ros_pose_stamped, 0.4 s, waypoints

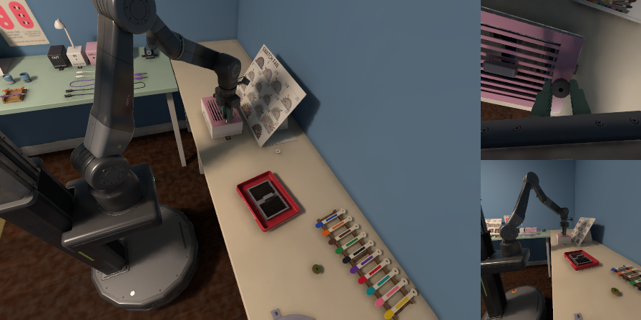R 529 185 111, 0 0 -100, 30 -95 0, 24. Base. Camera 265 -517 749, 28 56 -78, 93 -37 7
pose: {position: {x: 0.5293, y: 0.1851, z: 0.1111}, orientation: {x: 0.988, y: 0.154, z: -0.001, w: 0.002}}
gripper: {position: 0.0240}
base: {forward: 0.0000, left: 0.0000, turn_left: 0.000}

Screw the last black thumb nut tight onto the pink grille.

pose: {position: {x: 0.5293, y: 0.1846, z: 0.1043}, orientation: {x: 0.988, y: 0.153, z: -0.001, w: 0.001}}
gripper: {position: 0.0000}
base: {forward: 0.0000, left: 0.0002, turn_left: 0.000}
